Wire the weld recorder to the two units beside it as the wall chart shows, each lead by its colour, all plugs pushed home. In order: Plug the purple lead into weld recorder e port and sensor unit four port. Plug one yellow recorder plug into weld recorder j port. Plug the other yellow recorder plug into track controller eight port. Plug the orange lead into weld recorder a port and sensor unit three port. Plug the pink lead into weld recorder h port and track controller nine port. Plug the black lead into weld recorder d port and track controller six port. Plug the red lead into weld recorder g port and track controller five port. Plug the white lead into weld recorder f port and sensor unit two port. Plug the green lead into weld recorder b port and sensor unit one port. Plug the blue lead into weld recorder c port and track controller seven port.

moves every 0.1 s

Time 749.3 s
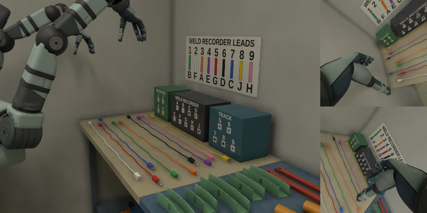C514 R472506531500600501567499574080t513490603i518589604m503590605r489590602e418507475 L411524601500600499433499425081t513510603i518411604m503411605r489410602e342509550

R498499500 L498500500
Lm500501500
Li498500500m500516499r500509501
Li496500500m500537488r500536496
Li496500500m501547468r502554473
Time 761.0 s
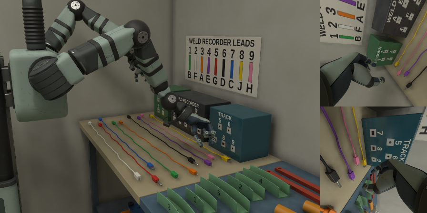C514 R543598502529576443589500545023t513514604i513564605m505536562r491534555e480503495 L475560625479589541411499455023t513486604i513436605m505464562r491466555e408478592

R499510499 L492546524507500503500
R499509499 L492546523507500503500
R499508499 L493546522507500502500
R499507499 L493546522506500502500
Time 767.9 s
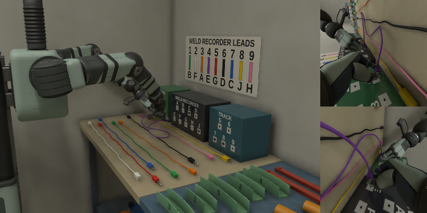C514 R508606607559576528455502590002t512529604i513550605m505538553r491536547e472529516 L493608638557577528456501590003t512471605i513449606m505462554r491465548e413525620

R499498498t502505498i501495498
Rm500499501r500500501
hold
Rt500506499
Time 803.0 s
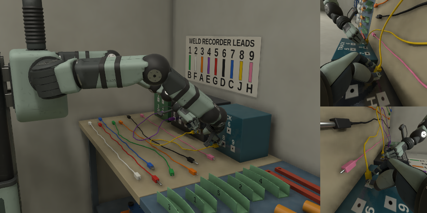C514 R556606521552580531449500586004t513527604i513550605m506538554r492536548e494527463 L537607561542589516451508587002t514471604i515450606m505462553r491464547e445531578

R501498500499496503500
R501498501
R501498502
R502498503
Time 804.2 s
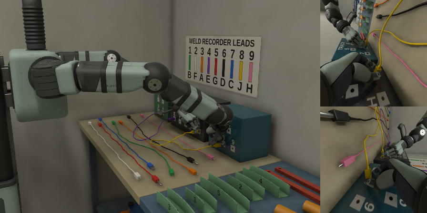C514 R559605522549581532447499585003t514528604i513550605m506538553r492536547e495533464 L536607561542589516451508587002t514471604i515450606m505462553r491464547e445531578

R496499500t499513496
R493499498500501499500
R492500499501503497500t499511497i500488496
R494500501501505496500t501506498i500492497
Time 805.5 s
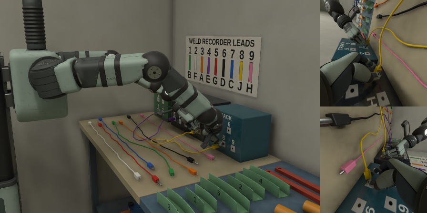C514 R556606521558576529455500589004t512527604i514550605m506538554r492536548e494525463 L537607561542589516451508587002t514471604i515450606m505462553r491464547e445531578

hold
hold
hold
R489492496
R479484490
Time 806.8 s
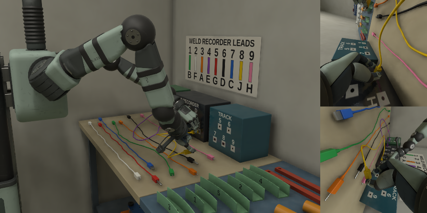C514 R527601494563576515476501597003t513528604i513549605m506538553r492536547e483501441 L537607561542589516451508587002t514471604i515450606m505462553r491464547e445531578

R463502463500511500500
R464503464500511500500t501511496i502489496
R469508468500509500500t500507498i501493498
R475514475499507500500t500506498i501494498
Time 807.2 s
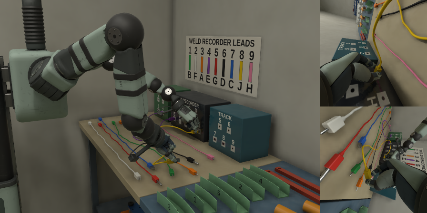C514 R510604476565576504494500600003t513528604i513550605m506538553r492536547e477502428 L537607561542589516451508587002t514471604i515450606m505462553r491464547e445531578

R486518486499504499500
R495519496m499500501r500500501
R499518500500500500500
R499515501
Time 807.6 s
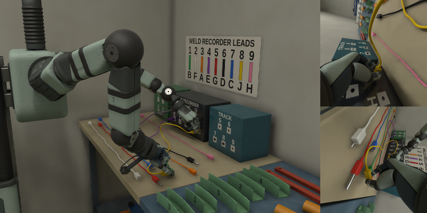C514 R507611472565576501498501600004t513528604i513550605m505538554r492536548e478512422 L537607561542589516451508587002t514471604i515450606m505462553r491464547e445531578

R498508500
hold
hold
hold
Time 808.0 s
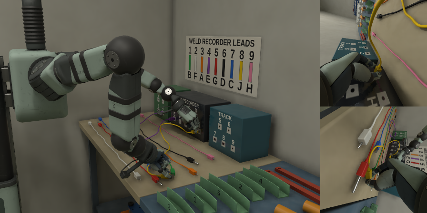C514 R506614472565576501498501600004t513528604i513550605m505538554r492536548e478514421 L537607561542589516451508587002t514471604i515450606m505462553r491464547e445531578

Rt500503499i500497499
Rt500499500i500499500
R499499501i500501500
hold
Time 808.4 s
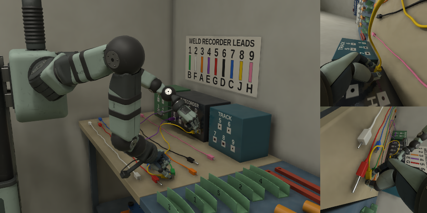C514 R506614472565576501497501600006t513526604i513551606m505538554r492536548e478514421 L537607561542589516451508587002t514471604i515450606m505462553r491464547e445531578

Rt500499500i500501500
Ri500501500
Rt500495500i500505500
Rt500495500i500506500m500498503r500499503
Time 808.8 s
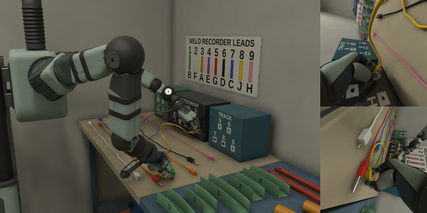C514 R507614472565576501497501600010t513523604i513554606m505538554r492536548e478514421 L537607561542589516451508587002t514471604i515450606m505462553r491464547e445531578

Rm500499503r500499504
Rt500499500i499502500m500498504r500499505
R499494500m500500505r500499504
R499486501r500499503
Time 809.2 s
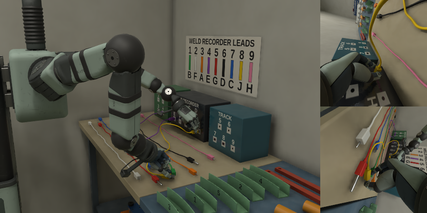C514 R507613472565576501497501600013t513521604i512558606m505536560r492534554e478513422 L537607561542589516451508587002t514471604i515450606m505462553r491464547e445531578

R498480501m500501503
R498479501
R499484500m500500502
R499492500m500500501
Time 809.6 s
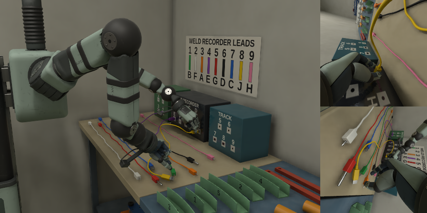C514 R506606472565576501497501600013t513521604i512558606m505536562r492534555e476505425 L537607561542589516451508587002t514471604i515450606m505462553r491464547e445531578

hold
hold
hold
hold
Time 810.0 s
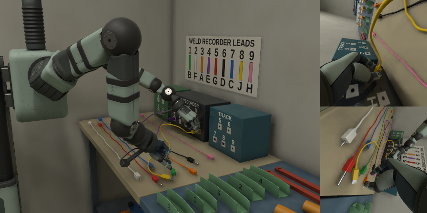C514 R507605472565576501498501600013t513521604i512558606m505536562r492534555e476504425 L537607561542589516451508587002t514471604i515450606m505462553r491464547e445531578

L500499504t504477490i504525487m500500501r500500501
L502499506t506465481i507536477
L503499507t506462477i508538473
L503499508i509537474m500500499
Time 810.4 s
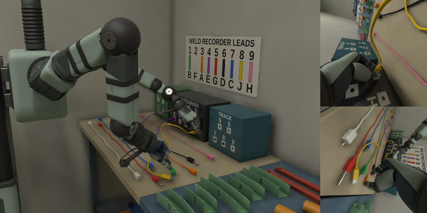C514 R506605472565576501498500600013t513521604i512558606m505536562r492534555e476504425 L537607561542589516451508587001t515470604i514450605m505462554r491464547e445533578

L503498509
L504498510
L504498511t505464478i509538473r500500499
L504498511
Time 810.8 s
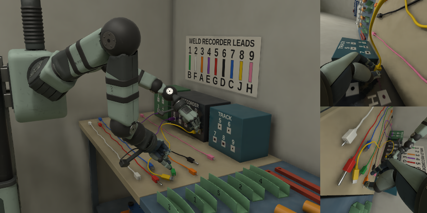C514 R506605472565576501498500600013t513521604i512558606m505536562r492534555e476504425 L538607562542590515452508587000t515468604i514449605m505462553r491464547e445535578

L503499510
L503499510
L503499508t504466479
L503499506
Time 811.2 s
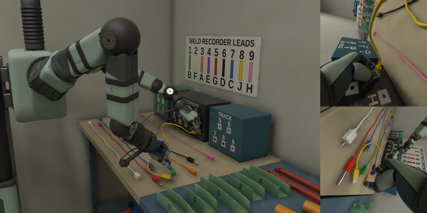C514 R506605472565576501498500600013t513521604i512558606m505536562r492534555e476504425 L538607563542589515452508587000t515468604i514449605m505462553r491464546e445536578

hold
hold
hold
L502499506t502473486i506532482
L500499504500499499500t501490497i502512496
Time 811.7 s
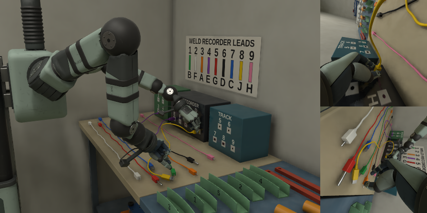C514 R506605472565576501497501600013t513521604i512558606m505536562r492534555e477504425 L538607562542589515452508587000t515469604i514449605m505462553r491464546e445536578

L499499503t501500500i500499500
L497498502500500500500t500500499
L493489500t500500499i499499500
L488478496t500501500
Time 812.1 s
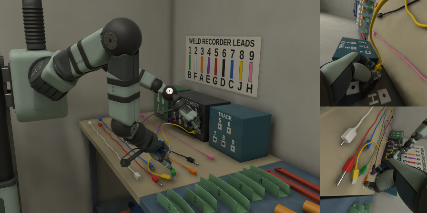C514 R507605472565576501497501600013t513521604i512558606m505536562r492534555e477504425 L538607563542589515452508587003t515470604i514445606m505462553r491464546e445532579

L481469489502500499500t500503500i500499499
L477466481503501497500t499508501i500495500m500501502r500501502e491451498
L475467473505501495500t498508501i499496500m500500504r500502505e489451490
L474469468507501493500i499498500m500500505r500502506
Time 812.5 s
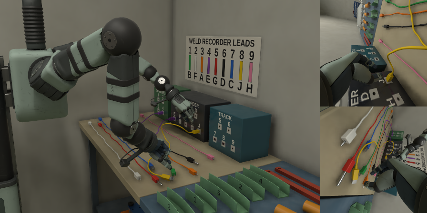C514 R506605472565576501498501600013t513521604i512558606m505536562r492534555e476504425 L531594557546587518452507588009t515475604i513443605m505463554r491464547e441510577

L474471466508502493500m500500505r500502505
L476473468507502493500t499501500m500500503r500500504e486466478
L480477474506501494500r500500503e487476488
L484482481505501496500m500500502e490483491
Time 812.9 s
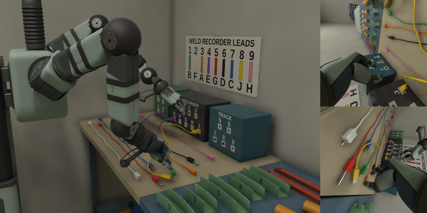C514 R507605472565576501498500600013t513521604i512558606m505536562r492534555e476504425 L520580541556578527455502589013t513479605i513442605m505463559r491466554e434493568

L491490490
Lm500500502
L499500500500500500500m500500502
hold
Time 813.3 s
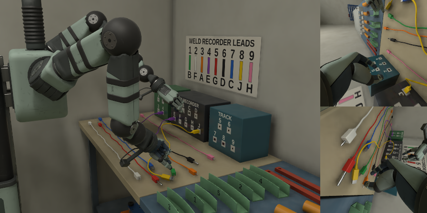C514 R507605472565576501498501600013t513521604i512558606m505536562r492534555e476504425 L518578538557577528456500590013t513479605i513442605m505463561r491466555e433491567

R499497501500501500500t500499500i500501499
R501490502500504500500t500495500i500505499 Lm500500501
R504483504500508500500t500493500i500507500
R507482506500513500500
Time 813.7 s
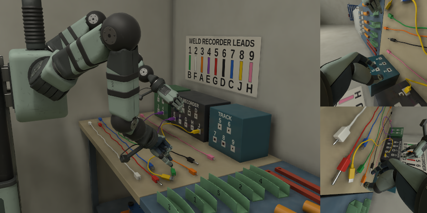C514 R508601473565576497504500600019t513517604i512562605m505536562r492534555e476500427 L518578538557577528456500590013t513479605i513442605m505463562r491466555e433491567

R511485508500516500500
R513490509500517500500
R513495509500518500500
R513501508500518500500
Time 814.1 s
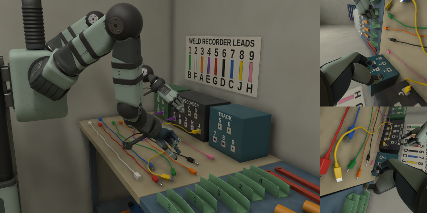C514 R514597475562576481529500596023t512514604i512564605m505536562r492534555e477495436 L518578538557577528456500590013t513479605i513442605m505463562r491466555e433491567

R513508508500517500500 L498499500
R509516507500513500500
R505520505500508500500
R501513502500504500500
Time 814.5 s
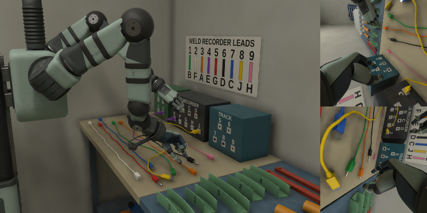C514 R518603478557576469547500588023t512514604i512565605m505536562r492534555e484498450 L518578539557577528456500590013t513479605i513442605m505463562r491466555e433491567

R499504500
hold
hold
B499500500
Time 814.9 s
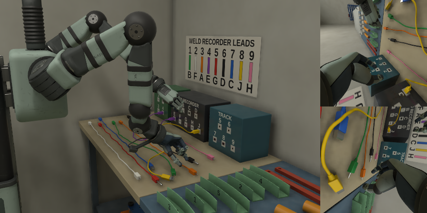C514 R518605478557576468548500588023t512514604i512565605m505536562r492534555e485499451 L518578538557577528456500590013t513479605i513442605m505463562r491466555e433491566

B490500500
B476500500
B466500500
B466500500
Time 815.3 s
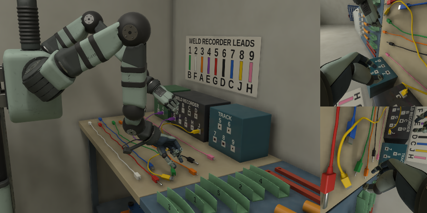C514 R512605475557576468548501588023t512514604i512565605m505536562r492534555e477499447 L511578535557577528456500590013t513479605i513442605m505463562r491466555e425490562

B475500500
hold
hold
hold
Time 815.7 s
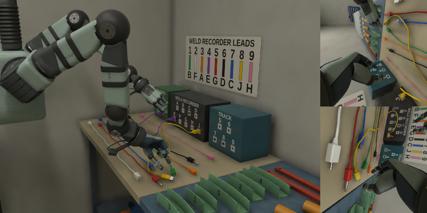C514 R504604471557576469548500588023t512514604i512565605m505536562r492534555e471499444 L503577531558577529456500590013t513479605i513442605m505463562r491466555e419491560

hold
hold
hold
hold
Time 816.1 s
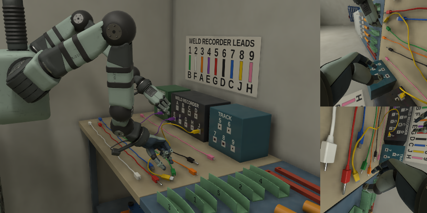C514 R505604471557576468548500588023t512514604i512565605m505536562r492534555e471499444 L504577531557577528456500590013t513479605i513442605m505463562r491466555e419490560

hold
hold
hold
R498506498500499499500t500503500i500497500
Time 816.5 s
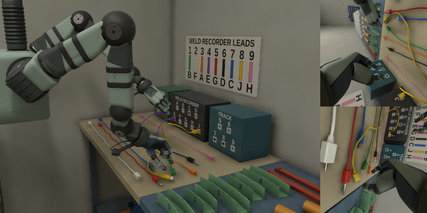C514 R506605471557576468548501588023t512514604i512565605m505536562r492534555e471499444 L505578532557577528456500590013t513479605i513442605m505463562r491466555e419491560

R497514496t500506500i500495500
R499519495501499499500i500494500
R500519497501499499500t500504500i500494500
R499518499t500503500i500494500
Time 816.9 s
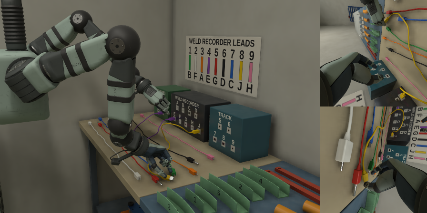C514 R505612470558576470547499588015t513520604i513559606m505536562r492534555e475509441 L505578531557577528456500590013t513479605i513442605m505463562r491466555e419491560

R498515500t500503500i500494500
R498508501t500503500i500494500
Rt502504500i501495500
Rt501504500i501493500
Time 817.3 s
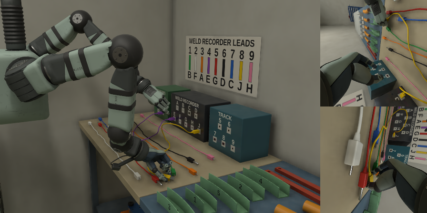C514 R506615470559575470547498588011t511522604i512554606m505536562r492534555e477514441 L504577532558577528456500590013t513479605i513442605m505463562r491466555e419491560

Rt501504500i501492499
Rt501505500i501492499
Rt501504500i501491499
Rt501505500i501491499
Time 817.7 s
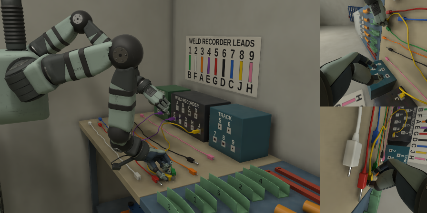C514 R506615471559575471547498588005t512526605i513550607m505536562r492534555e477514441 L504578532557577528456500590013t513479605i513442605m505463562r491466555e420491560

Rt501503499i501493498
R497498498499499501500t502508497i502488495m500500498r500500499
R498487499t503513496i503483493m500500497r500500497
R504474505500496501500t502516495
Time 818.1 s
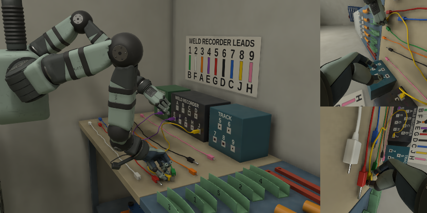C514 R506613470559575471546499589003t512526604i513547606m505536561r492534554e476511441 L505578532557577528456500590013t513479605i513442605m505463562r491466555e420491560

R509464513500492500500t501512496i502490496m500500497
R512464518499488500500t501508498i501494498r500500498e483463507
R512470520499485500500m500500497r500500498
R512479520499484500500r500500498
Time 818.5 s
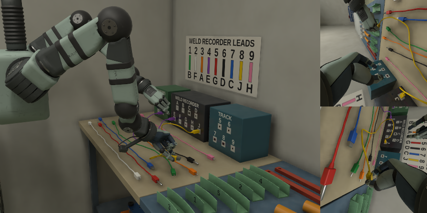C514 R511599477563575480530499595003t512526604i513548606m505536557r492534551e469496443 L504577532557577528456500590013t513479605i513442605m505463562r491466555e419491560

R511487520500483500500m500500498r500501498
R509492520500483500500
R507494520500483500500
R505496520500483500500
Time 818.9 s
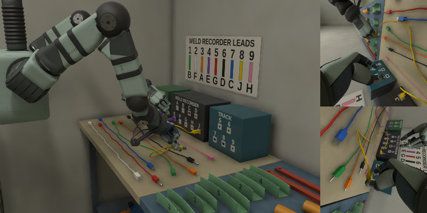C514 R516595487566575497505500600004t512526604i513548606m505537556r492535549e468494445 L505578532557577528456500590013t513479605i513442605m505463562r491466555e419491560

R505497519500482500500
R506498519500482500500
R506498519500483500500
R506498518500484500500
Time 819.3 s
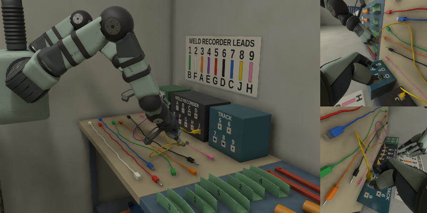C514 R519594496564576514479500598004t512526604i513548606m505537556r492535549e470497448 L505578532557577528456500590013t513479605i513442605m505463562r491466555e419491560

R506497518500484500500
R505497517500485500500
R504498513500488500500
R502498508500493500500
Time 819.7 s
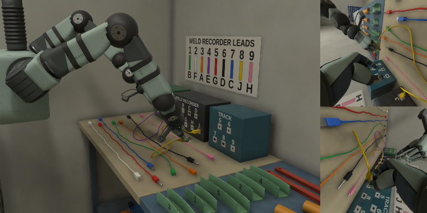C514 R522594503559576527458501591004t512526604i513548606m505537556r492535549e473500451 L505578532557577528456500590013t513479605i513442605m505463562r491466555e419491560

hold
hold
hold
B504500500
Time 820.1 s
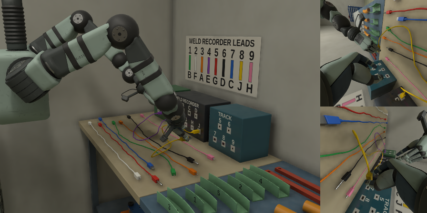C514 R522594504559576528456501590004t512526604i513548606m505537556r492535549e473501451 L504578532557577528456500590013t513479605i513442605m505463562r491466555e419491560

B514500500
B525500499
B531500499
B530501500
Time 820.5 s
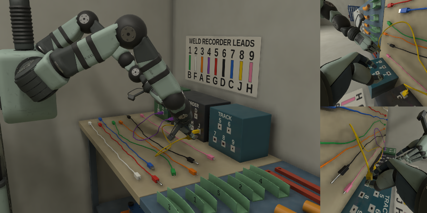C514 R530594507559576528456501590004t512526604i513548606m505537556r492535549e481501455 L513577535558577528456500590013t513479605i513442605m505463562r491466555e428491564

B521501500
hold
hold
hold
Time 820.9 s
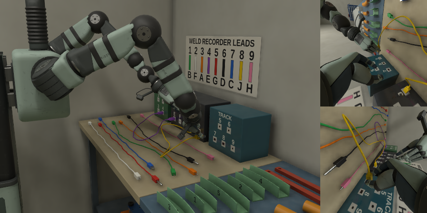C514 R535594510559576528456501590004t512526604i513548606m505537556r492535549e486500458 L518578538557577528456500590013t513479605i513442605m505463562r491466555e432490566

hold
hold
hold
hold
